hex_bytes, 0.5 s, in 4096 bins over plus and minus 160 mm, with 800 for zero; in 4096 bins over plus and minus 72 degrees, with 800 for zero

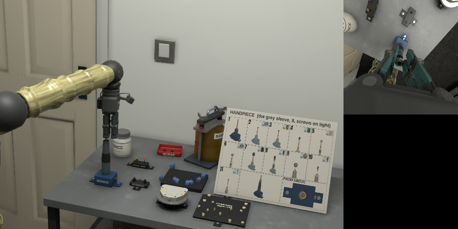R -194 680 1673, 0 100 0, -3 0 -100, 22. Base. Camera 896, 2 34 94, 100 -5 0

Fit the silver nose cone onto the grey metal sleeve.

7F37FD808800800800FFF800800800
